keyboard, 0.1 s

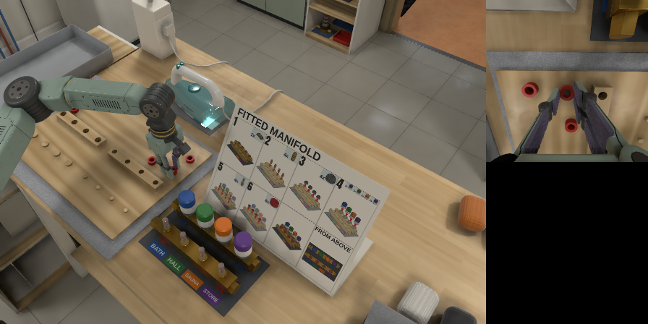R -215 944 784, 0 100 0, -64 0 -76, 24. Base. Camera 981, -1 76 65, 100 1 0

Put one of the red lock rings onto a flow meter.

> d1 r13 s11 x24
